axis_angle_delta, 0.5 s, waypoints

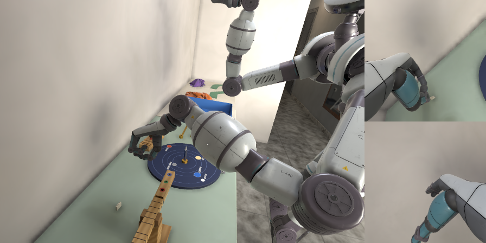R 704 -168 790, 76 65 -6, 65 -76 5, 119, tips 21 -14 152, 30 130 154, 6 130 155. L 743 392 168, 8 25 -97, -100 1 -7, 0, tips 24 -49 134, 28 -66 136, 9 -54 93. Base. Camera 484 997 624, 18 -90 -41, -97 -24 10

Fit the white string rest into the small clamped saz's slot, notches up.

right position: 0.0 0.0 0.0; thumb: 0.0 0.0 0.0; index: 0.0 0.0 0.0; middle: 0.0 0.0 0.0
left position: 2.8 4.7 -1.0; rotation: 0.01 0.01 -1.00 29.6; gripper: 2.1; thumb: 0.0 2.0 0.0; index: -0.3 -2.0 -0.1; middle: 0.0 0.0 0.0
base: 0.0 0.0 0.0
